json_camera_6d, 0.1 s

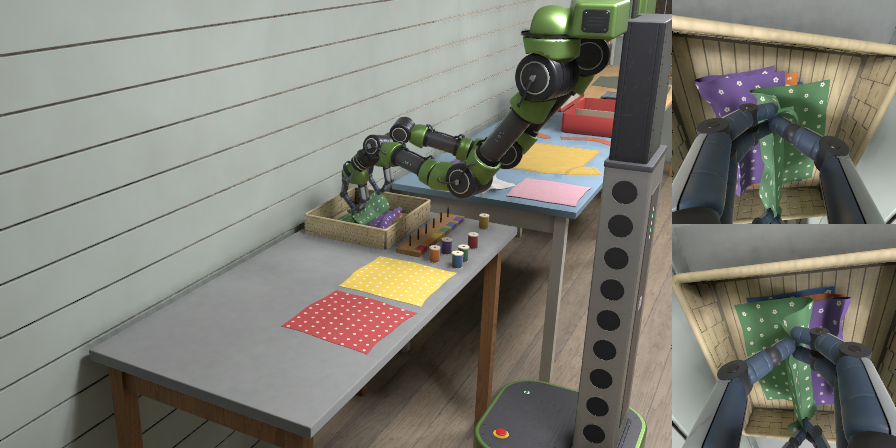R 139 -121 2621, -8 92 39, 86 27 -44, 0, tips 0 3 142, 12 15 145, -12 15 145. L 51 -54 2472, -9 91 40, -86 -27 44, 0, tips 0 -7 139, 12 -15 145, -12 -17 148. Base. Camera 897, -1 -94 -35
{"right": {"position": [0.139, -0.121, 2.621], "rotation": [0.504, -0.302, 0.809, 0.859, 0.267, -0.436], "gripper": 0.000, "thumb": [0.000, 0.003, 0.142], "index": [0.012, 0.015, 0.145], "middle": [-0.012, 0.015, 0.145]}, "left": {"position": [0.051, -0.054, 2.472], "rotation": [-0.506, 0.303, -0.808, -0.858, -0.271, 0.436], "gripper": 0.000, "thumb": [0.000, -0.007, 0.139], "index": [0.012, -0.015, 0.145], "middle": [-0.012, -0.017, 0.148]}, "base": [0.000, 0.000, 0.000]}

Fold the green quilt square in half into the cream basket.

{"right": {"position": [0.120, -0.113, 2.639], "rotation": [0.497, -0.303, 0.813, 0.860, 0.299, -0.414], "gripper": 0.000, "thumb": [0.000, 0.011, 0.137], "index": [0.012, 0.006, 0.142], "middle": [-0.012, 0.007, 0.142]}, "left": {"position": [0.035, -0.046, 2.484], "rotation": [-0.498, 0.304, -0.812, -0.859, -0.303, 0.413], "gripper": 0.000, "thumb": [0.000, -0.022, 0.127], "index": [0.012, 0.007, 0.135], "middle": [-0.012, -0.006, 0.145]}, "base": [0.000, 0.000, 0.000]}
